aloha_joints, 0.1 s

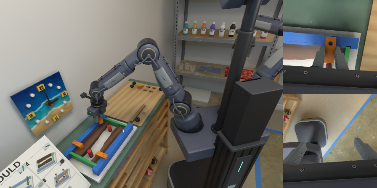R joints -19 -11 -16 100 -23 91 3, 312 -317 1136, 0 0 -100, 0 -100 0, 110. L joints 63 9 -18 95 9 45 -35, 164 660 955, 15 19 -97, 78 -63 0, 21. Torso joints 496. Base. Camera -591 507 1591, 82 -12 -56, -20 -98 -7
[1.094, 0.157, -0.321, 1.659, 0.162, 0.777, -0.614, 0.19, -0.332, -0.188, -0.277, 1.748, -0.400, 1.596, 0.055, 1.00, 0.496, 0.000, 0.000, 0.000]

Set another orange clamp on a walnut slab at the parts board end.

[1.099, 0.167, -0.320, 1.666, 0.172, 0.761, -0.624, 0.00, -0.332, -0.188, -0.277, 1.748, -0.400, 1.596, 0.056, 1.00, 0.496, 0.000, 0.000, 0.000]
